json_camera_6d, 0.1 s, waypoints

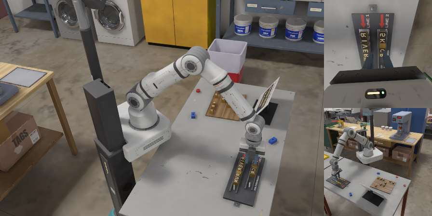R 415 247 1522, 9 79 61, 94 13 -31, 27. Base. Camera 1244, -9 -79 -61
{"arm": {"position": [0.415, 0.247, 1.522], "rotation": [0.328, -0.602, 0.728, 0.940, 0.132, -0.315], "gripper": 0.027}, "base": [0.000, 0.000, 0.000]}

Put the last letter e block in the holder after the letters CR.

{"arm": {"position": [0.410, 0.219, 1.543], "rotation": [0.229, -0.612, 0.757, 0.969, 0.069, -0.237], "gripper": 0.027}, "base": [0.000, 0.000, -0.001]}
